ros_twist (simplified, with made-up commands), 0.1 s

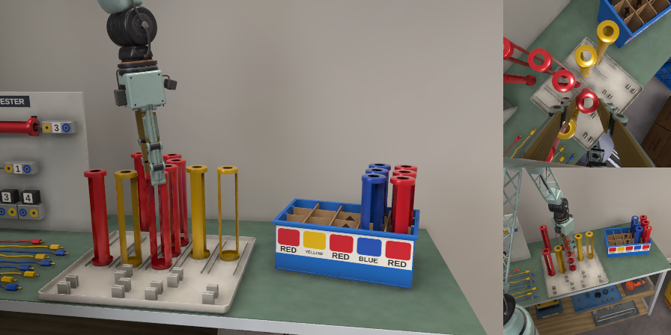R 629 171 1053, 10 0 -100, 0 -100 0, 53. Base. Camera 374 -948 1311, 41 89 -22, 91 -42 -1

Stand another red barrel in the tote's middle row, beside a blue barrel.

twist: {linear: {x: 0.001, y: 0.000, z: 0.107}, angular: {x: 0.00, y: 0.00, z: 0.00}}
gripper: {position: 0.047}
cmd_vel: {linear: {x: 0.000, y: 0.000}, angular: {z: 0.00}}
